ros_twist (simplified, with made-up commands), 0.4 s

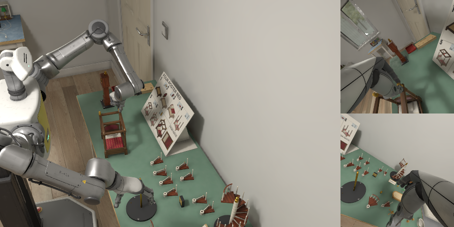R 438 -476 310, 0 0 -100, 100 0 0, 104, tips 9 -10 133, 25 112 135, 7 113 135, -11 113 131. L 481 219 197, -2 6 -100, 26 -96 -6, 0, tips 17 -40 134, 17 -63 136, 7 -48 68, -11 -47 61. Base. Camera 346 -1270 1376, 21 75 -63, 97 -25 3

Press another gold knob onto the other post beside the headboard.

right_twist: {linear: {x: 0.000, y: 0.000, z: 0.000}, angular: {x: 0.00, y: 0.00, z: 0.00}}
right_gripper: {position: 0.104}
right_thumb: {thumb_x: 0.000, thumb_y: 0.000, thumb_z: 0.000}
right_index: {index_x: 0.000, index_y: 0.000, index_z: 0.000}
right_middle: {middle_x: 0.000, middle_y: 0.000, middle_z: 0.000}
right_ring: {ring_x: 0.000, ring_y: 0.000, ring_z: 0.000}
left_twist: {linear: {x: 0.000, y: 0.000, z: -0.001}, angular: {x: 0.00, y: 0.00, z: 0.00}}
left_gripper: {position: 0.000}
left_thumb: {thumb_x: -0.001, thumb_y: 0.003, thumb_z: 0.002}
left_index: {index_x: 0.000, index_y: -0.003, index_z: 0.001}
left_middle: {middle_x: 0.000, middle_y: 0.000, middle_z: 0.003}
left_ring: {ring_x: 0.000, ring_y: 0.000, ring_z: 0.000}
cmd_vel: {linear: {x: 0.000, y: 0.000}, angular: {z: 0.000}}
